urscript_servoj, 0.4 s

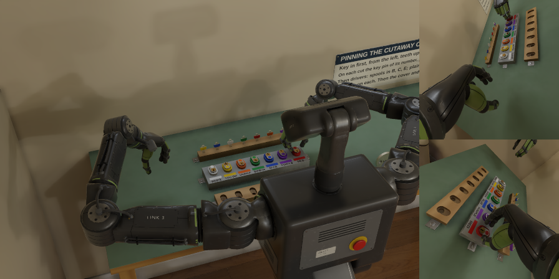R joints 89 47 -92 89 119 -65 -56, 489 -153 864, 0 -1 -100, 0 100 -1, 28, tips 15 26 124, 24 68 125, 6 69 125, -10 40 66, -21 39 59. L joints 99 77 -87 99 114 -71 -33, 450 339 953, -1 0 -100, -58 81 1, 50, tips 15 -15 125, 24 -79 125, 6 -80 126, -10 -40 66, -21 -39 59. Torso joints 316. Base. Camera -745 488 1998, 75 -20 -63, -29 -96 -4
servoj([1.5610, 0.8167, -1.5985, 1.5465, 2.0811, -1.1339, -0.9696]) # right
rq_move(181) # right
set_thumb([0.015, 0.026, 0.124]) # right
set_index([0.024, 0.068, 0.125]) # right
set_middle([0.006, 0.069, 0.125]) # right
set_ring([-0.010, 0.040, 0.066]) # right
set_little([-0.021, 0.039, 0.059]) # right
servoj([1.7342, 1.3409, -1.5188, 1.7282, 1.9849, -1.2349, -0.5748]) # left
rq_move(123) # left
set_thumb([0.015, -0.015, 0.125]) # left
set_index([0.024, -0.079, 0.125]) # left
set_middle([0.006, -0.080, 0.126]) # left
set_ring([-0.010, -0.040, 0.066]) # left
set_little([-0.021, -0.039, 0.059]) # left
set_torso([0.316])
set_base([0.000, 0.000, 0.0000])

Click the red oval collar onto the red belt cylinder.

rq_move(210) # right
set_thumb([0.015, 0.031, 0.124]) # right
set_index([0.024, 0.061, 0.125]) # right
set_middle([0.006, 0.062, 0.125]) # right
set_little([-0.021, 0.039, 0.060]) # right
rq_move(124) # left
set_thumb([0.015, -0.015, 0.124]) # left
set_base([0.000, 0.000, -0.0001])
